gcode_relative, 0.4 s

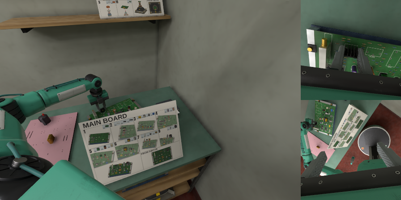R 459 76 1499, 8 18 -98, -4 -98 -19, 110. L 538 604 842, 0 0 -100, 89 -45 0, 27. Base. Camera 130 42 1442, 68 35 -65, 45 -89 0

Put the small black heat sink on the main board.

T1 G91 G1 X-0.4 Y-0.5 Z0.1
T2 G91 G1 X-0.6 Y-0.1 Z-5.7 A0.0 B0.0 C0.0 S16.8
